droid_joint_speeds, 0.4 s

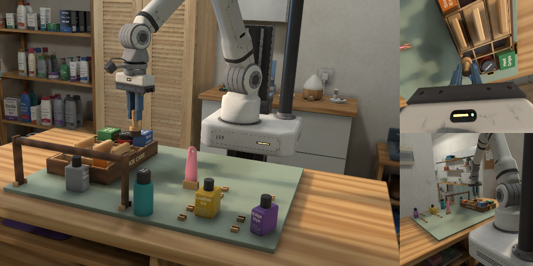R joints 27 21 111 1 49 -11, 487 -217 158, 0 1 -100, -29 -96 -1, 19. Torso joints 527. Base. Camera 1525 320 440, -92 -30 -27, -32 95 5

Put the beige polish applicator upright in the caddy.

[0.02, 0.09, 0.07, 0.01, -0.16, -0.01, 0.87, 0.000, 0.000, 0.000, 0.000]
